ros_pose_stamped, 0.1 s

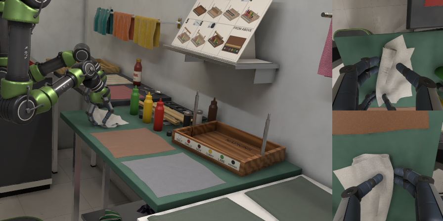R 406 -75 16, 4 0 -100, -100 0 -4, 23, tips 0 -19 143, 12 22 145, -12 21 145. L 446 79 57, 0 0 -100, 99 -14 0, 37, tips 0 27 146, 12 -27 147, -12 -26 146. Base. Camera -183 -1454 532, 53 80 -28, 84 -53 10
right_pose: {position: {x: 0.4064, y: -0.0751, z: 0.0162}, orientation: {x: -0.705, y: 0.708, z: -0.015, w: 0.016}}
right_gripper: {position: 0.0231}
right_thumb: {thumb_x: 0.0000, thumb_y: -0.0187, thumb_z: 0.1427}
right_index: {index_x: 0.0115, index_y: 0.0219, index_z: 0.1452}
right_middle: {middle_x: -0.0115, middle_y: 0.0211, middle_z: 0.1452}
left_pose: {position: {x: 0.4462, y: 0.0794, z: 0.0569}, orientation: {x: -0.756, y: -0.655, z: 0.001, w: 0.000}}
left_gripper: {position: 0.0368}
left_thumb: {thumb_x: 0.0000, thumb_y: 0.0274, thumb_z: 0.1457}
left_index: {index_x: 0.0115, index_y: -0.0266, index_z: 0.1467}
left_middle: {middle_x: -0.0115, middle_y: -0.0265, middle_z: 0.1464}
base: {forward: 0.0000, left: 0.0000, turn_left: 0.000}

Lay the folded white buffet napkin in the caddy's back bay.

right_pose: {position: {x: 0.4044, y: -0.0749, z: 0.0149}, orientation: {x: -0.705, y: 0.708, z: -0.016, w: 0.017}}
right_gripper: {position: 0.0000}
right_thumb: {thumb_x: 0.0000, thumb_y: -0.0030, thumb_z: 0.1372}
right_index: {index_x: 0.0115, index_y: 0.0071, index_z: 0.1411}
right_middle: {middle_x: -0.0115, middle_y: 0.0065, middle_z: 0.1411}
left_pose: {position: {x: 0.4464, y: 0.0794, z: 0.0570}, orientation: {x: -0.756, y: -0.655, z: 0.001, w: 0.000}}
left_gripper: {position: 0.0364}
left_thumb: {thumb_x: 0.0000, thumb_y: 0.0275, thumb_z: 0.1456}
left_index: {index_x: 0.0115, index_y: -0.0267, index_z: 0.1466}
left_middle: {middle_x: -0.0115, middle_y: -0.0263, middle_z: 0.1464}
